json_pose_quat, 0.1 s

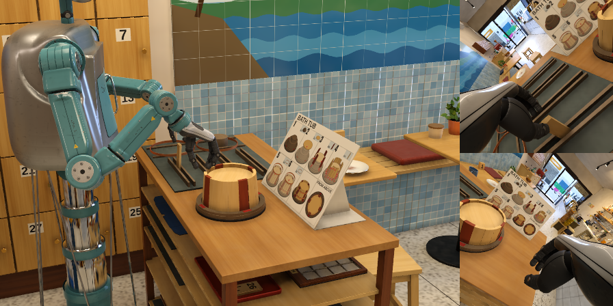R 404 -264 263, 0 1 -100, 99 14 0, 19, tips 15 30 125, 21 64 126, 4 64 125. L 348 358 141, -3 -1 -100, -97 -25 3, 27, tips 15 -26 125, 21 -68 125, 4 -68 125. Base. Camera 332 -1879 864, 9 94 -33, 99 -10 -1
{"right": {"position": [0.404, -0.264, 0.263], "rotation": [0.001, -0.654, -0.756, -0.003], "gripper": 0.019, "thumb": [0.015, 0.030, 0.125], "index": [0.021, 0.064, 0.126], "middle": [0.004, 0.064, 0.125]}, "left": {"position": [0.348, 0.358, 0.141], "rotation": [0.011, 0.792, -0.611, -0.010], "gripper": 0.027, "thumb": [0.015, -0.026, 0.125], "index": [0.021, -0.068, 0.125], "middle": [0.004, -0.068, 0.125]}, "base": [0.000, 0.000, 0.000]}

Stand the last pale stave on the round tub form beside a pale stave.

{"right": {"gripper": 0.020, "thumb": [0.015, 0.029, 0.125]}, "left": {"position": [0.347, 0.358, 0.127], "gripper": 0.018, "thumb": [0.015, -0.031, 0.125], "index": [0.021, -0.065, 0.125], "middle": [0.004, -0.065, 0.125]}}
